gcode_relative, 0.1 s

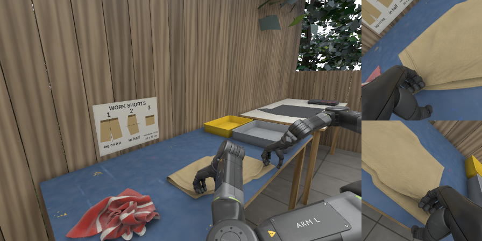R 420 -186 30, -6 0 -100, 100 0 -6, 40, tips 15 19 124, 21 74 125, 4 74 125, -13 75 122, -28 77 109. L 513 201 29, -6 0 -100, -100 0 6, 41, tips 15 -19 124, 21 -74 125, 4 -75 125, -13 -75 122, -27 -77 109. Base. Camera 136 697 491, 71 -66 -26, -68 -73 -3

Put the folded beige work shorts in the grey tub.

T1 G91 G1 X-5.1 Y-0.1 Z2.1 A0.0 B0.0 C0.0 S40.1
T2 G91 G1 X-5.0 Y0.1 Z2.1 A0.0 B0.8 C0.0 S40.6
